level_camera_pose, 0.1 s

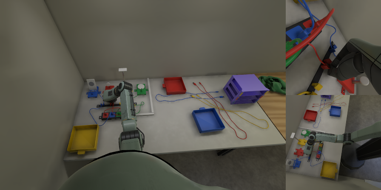R -237 828 599, -4 93 37, -100 -2 -7, 0, tips 20 47 149, 22 63 150, 8 53 79, -13 50 70. Base. Head -17 51. Camera 848, 0 78 62, 100 0 0
R441707400496593537400498493000t500500500i500500500m500500500r500500500 B500500500 E500500

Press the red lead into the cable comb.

R442707400497593537400498496000t500507498i501493498m500500501r500500501 E501500
